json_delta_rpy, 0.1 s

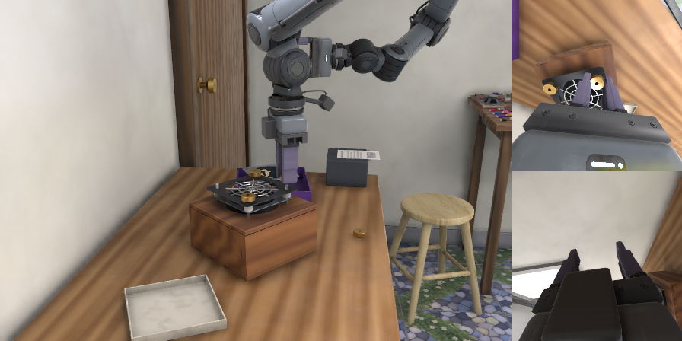R 505 -100 345, 95 33 0, 0 0 -100, 70. L 415 272 169, 0 0 -100, -51 86 0, 25. Base. Camera 219 1211 508, 25 -91 -33, -97 -26 -2

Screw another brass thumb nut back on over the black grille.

{"left": {"position": {"x": 0.9, "y": 0.4, "z": -2.3}, "grip": 0.00}}
